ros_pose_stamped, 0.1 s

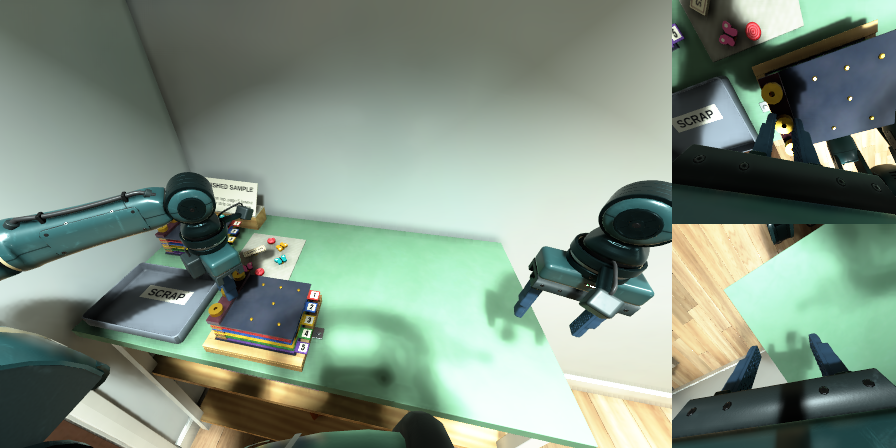R 434 -240 938, 1 0 -100, 16 99 0, 68. L 356 320 904, -1 0 -100, -45 -89 0, 23. Base. Camera 112 25 1310, 76 22 -61, 28 -96 0
right_pose: {position: {x: 0.4336, y: -0.2401, z: 0.9384}, orientation: {x: 0.082, y: 0.997, z: -0.001, w: 0.003}}
right_gripper: {position: 0.0679}
left_pose: {position: {x: 0.3560, y: 0.3201, z: 0.9043}, orientation: {x: 0.973, y: -0.229, z: -0.004, w: 0.000}}
left_gripper: {position: 0.0228}
base: {forward: 0.0000, left: 0.0000, turn_left: 0.000}

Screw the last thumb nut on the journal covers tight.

right_pose: {position: {x: 0.4336, y: -0.2402, z: 0.9384}, orientation: {x: 0.082, y: 0.997, z: -0.001, w: 0.003}}
left_pose: {position: {x: 0.3559, y: 0.3200, z: 0.9044}, orientation: {x: 0.971, y: -0.238, z: -0.004, w: 0.000}}
left_gripper: {position: 0.0198}
base: {forward: 0.0000, left: -0.0001, turn_left: 0.000}
